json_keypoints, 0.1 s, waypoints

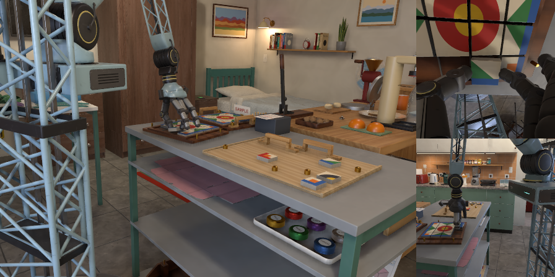R 498 -79 53, -4 -21 -98, -18 -96 21, 45, tips 0 -36 176, 30 94 176, 0 33 178, -30 94 176. Camera -655 -899 373, 84 48 -26, 50 -86 3
{"arm": {"points": [502.3, -54.6, 170.1, 503.6, -47.9, 46.0, 491.9, -110.6, 59.6], "thumb": [0.0, -35.6, 175.7], "index": [30.3, 94.0, 176.0], "middle": [0.0, 33.0, 177.7], "ring": [-30.3, 93.9, 175.9]}}

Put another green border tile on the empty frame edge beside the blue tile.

{"arm": {"points": [501.4, -54.5, 166.2, 502.1, -55.3, 43.5, 492.7, -103.9, 54.2], "thumb": [0.0, -29.0, 174.5], "index": [30.3, 94.1, 175.9], "middle": [0.0, 23.4, 175.5], "ring": [-30.3, 94.0, 175.9]}}
